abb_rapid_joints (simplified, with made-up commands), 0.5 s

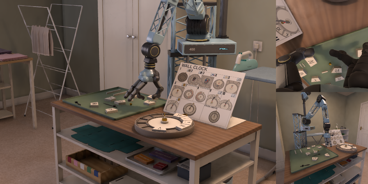R joints 23 46 -18 115 31 22 8, 523 -373 74, 0 -5 -100, 30 -95 5, 44, tips 0 -35 157, 30 124 157, 0 32 160, -30 125 157. Torso joints 622. Base. Camera 2712 -591 708, -96 7 -26, 7 100 0
MoveAbsJ [23.4,46.3,-17.8,114.5,30.7,21.6,8.3], v10, fine, tool0;
g_MoveTo 44.2;
Set_thumb [0.0,-35.1,157.4];
Set_index [30.3,124.2,156.9];
Set_middle [0.0,32.4,159.7];
Set_ring [-30.3,125.0,156.6];
Set_torso [621.6];
Set_base [0.0,0.0,0.0];

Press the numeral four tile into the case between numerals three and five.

MoveAbsJ [39.4,43.1,-6.0,126.2,21.3,9.6,-16.8], v300, fine, tool0;
g_MoveTo 44.4;
Set_thumb [0.0,-35.2,157.5];
Set_index [30.3,123.5,157.5];
Set_middle [0.0,32.7,159.8];
Set_ring [-30.3,124.2,157.1];
Set_base [0.0,-0.1,0.0];
